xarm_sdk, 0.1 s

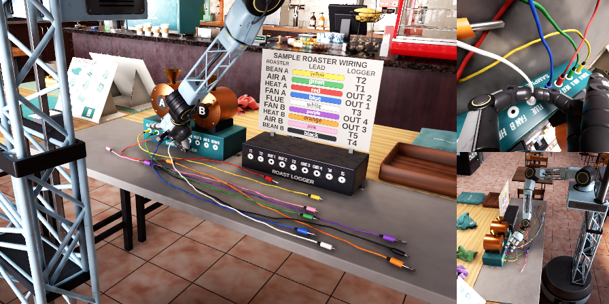R 617 271 45, 41 56 -72, -10 81 58, 1, tips 0 -14 157, 30 111 168, 0 10 159, -30 105 172. Base. Camera -430 -820 586, 73 58 -36, 62 -78 3
arm.set_servo_cartesian([617.2, 270.9, 45.2, 141.1, 22.9, 169.4])
arm.set_gripper_position(5)
arm.move_thumb(0.0, -14.2, 156.7)
arm.move_index(30.3, 111.2, 168.1)
arm.move_middle(0.0, 9.9, 159.0)
arm.move_ring(-30.3, 104.6, 171.5)
base.move(0.0, 0.0, 0.0)

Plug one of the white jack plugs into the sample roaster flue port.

arm.set_servo_cartesian([618.6, 269.8, 45.6, 141.2, 23.1, 169.5])
arm.set_gripper_position(89)
arm.move_thumb(0.0, -21.8, 157.7)
arm.move_index(30.3, 122.6, 158.6)
arm.move_middle(0.0, 19.6, 159.9)
arm.move_ring(-30.3, 120.0, 160.5)
base.move(0.2, 0.0, 0.0)
